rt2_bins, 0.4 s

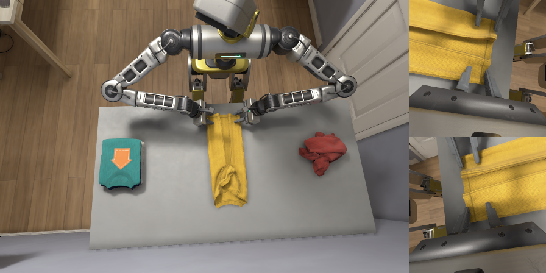R 258 -64 820, 0 57 -82, 100 0 0, 35. L 258 62 819, 0 -57 -82, -100 -1 0, 30. Base. Camera 638 -154 1902, -26 5 -96, 5 100 4

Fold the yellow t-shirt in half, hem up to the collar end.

0 132 128 128 129 129 128 217 132 128 128 126 128 128 216 128 128 128
